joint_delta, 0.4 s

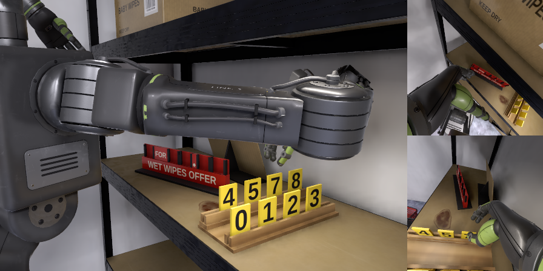R joints 76 70 -70 83 126 -80 -33, 445 -326 127, -32 27 -91, 61 79 2, 32, tips 15 23 124, 24 70 125, 6 70 125, -10 40 66, -21 39 60. L joints 136 68 -66 133 121 -93 136, 270 154 385, 15 -76 -63, -75 -50 43, 96, tips 15 12 123, 21 -106 124, 4 -106 125, -13 -107 122, -28 -104 102. Torso joints 463. Base. Camera -258 -628 318, 79 58 -18, 59 -81 -1

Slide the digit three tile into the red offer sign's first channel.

R525456485302504304304499t500500500i500500500m500500500r500500500l500500500 L499501500502500501500500 T501 B500500500
